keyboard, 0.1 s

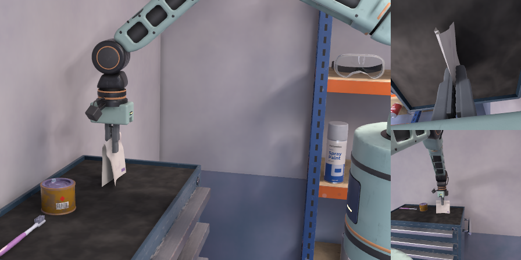R -181 353 1207, 0 100 0, -98 0 21, 2. Camera 413, 1 23 97, 100 -2 0

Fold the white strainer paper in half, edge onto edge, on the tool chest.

> x2
